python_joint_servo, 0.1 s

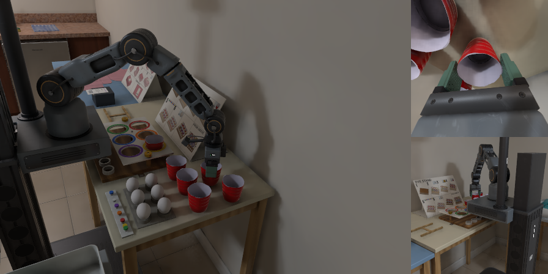R joints 34 54 84 0 41 -4, 495 -294 74, 0 0 -100, 50 87 0, 73. Torso joints 594. Base. Camera 17 -1050 705, 44 75 -49, 88 -48 6
arm.servo_j([0.594, 0.949, 1.474, 0.000, 0.713, -0.071])
arm.gripper.move(0.073)
torso.move(0.594)
base.move(0.000, 0.000, 0.000)

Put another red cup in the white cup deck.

arm.servo_j([0.553, 0.851, 1.559, 0.000, 0.727, -0.003])
arm.gripper.move(0.070)
